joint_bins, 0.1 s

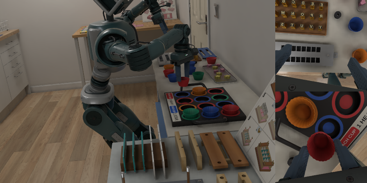R joints 101 72 -89 126 -80 97 -81, 350 -288 954, -1 0 -100, -71 -70 0, 50. L joints 122 83 -84 134 -76 97 -136, 336 299 1069, 37 -7 -93, -16 -99 1, 110. Torso joints 326. Base. Camera 174 -1610 1403, -3 94 -35, 100 -1 -10

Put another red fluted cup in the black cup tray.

126 134 129 117 125 130 112 112 128 128 128 128 128 128 128 255 128 128 128 128
